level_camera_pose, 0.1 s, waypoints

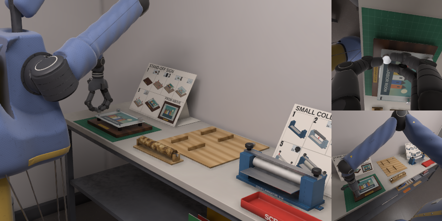R -347 689 2298, 0 100 0, 75 0 67, 12, tips 0 -20 159, 15 16 160, -15 13 160. Camera 766, 0 29 96, 100 -1 0
R413672824500600500575500567012t500500500i500500500m500500500

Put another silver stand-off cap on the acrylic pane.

R413673825500600500575500567000t500504498i500495498m500498499
